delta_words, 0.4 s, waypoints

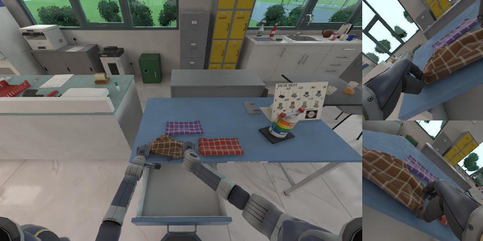R 30 732 464, 0 97 26, 0 -26 97, 42, tips 15 19 124, 21 75 125, 4 76 125, -13 76 122, -28 78 109. L -200 734 459, 0 91 42, 0 42 -91, 0, tips 20 -50 119, 18 -62 126, 5 -57 125, -12 -53 122, -27 -55 109. Base. Head 0 44. Camera 1562, 0 70 72, 100 0 0

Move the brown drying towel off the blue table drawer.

R left 5 up 1 near 8 tipnear 3 ccw 1 close 1t500500500i500500500m500499500r500500500l500500500 L right 0t499478487i502525490m500509496r500500500l500500500 B500500500
